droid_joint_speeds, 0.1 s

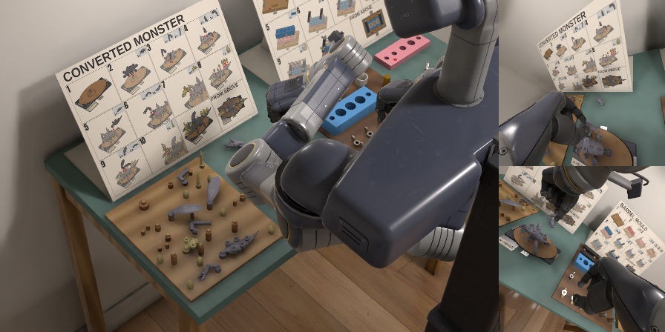R joints 84 -22 -42 138 12 -95 -43, 317 -273 136, 0 0 -100, 100 0 0, 6, tips 15 32 125, 15 62 126, 6 44 74, -10 40 66, -21 39 60. L joints -27 57 -56 63 6 -112 106, 475 -113 139, 5 -1 -100, -76 -65 -3, 0, tips 15 -37 124, 16 -59 125, 7 -44 67, -10 -42 59, -21 -40 54. Torso joints 648. Base. Camera -402 787 1345, 50 -46 -73, -66 -75 1

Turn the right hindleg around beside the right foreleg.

[0.00, 0.00, 0.00, 0.00, 0.00, 0.00, 0.00, 0.94, 0.000, 0.000, 0.000, 0.000, 0.000, 0.000, 0.000, 0.000, 0.000, 0.000, 0.000, 0.000, 0.000, 0.000, 0.000, -0.31, -0.01, 0.26, -0.74, -0.04, 0.16, 0.65, 1.00, 0.000, -0.010, 0.000, 0.000, 0.009, 0.001, 0.000, 0.000, 0.000, 0.000, 0.000, -0.017, -0.004, 0.000, -0.012, 0.000, 0.000, 0.000, 0.00]
